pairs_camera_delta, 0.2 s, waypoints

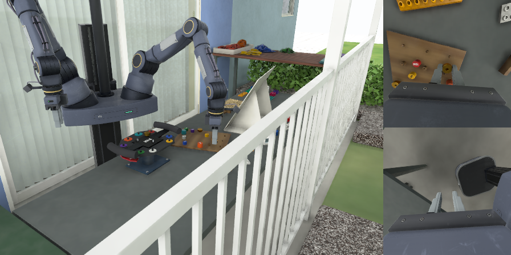R -523 -19 1169, 0 92 39, -20 -38 90, 27. L 102 55 1302, 0 92 39, -12 39 -91, 23. Base. Camera 597, 0 -92 -39

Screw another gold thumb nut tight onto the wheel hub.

R: position x=+0 y=+0 z=+0 | L: position x=-10 y=-32 z=-20 rotation rx=+0.0 ry=-2.6 rz=-1.1 grip=-23 | base forward=+0 left=+0 turn_left=+0.0
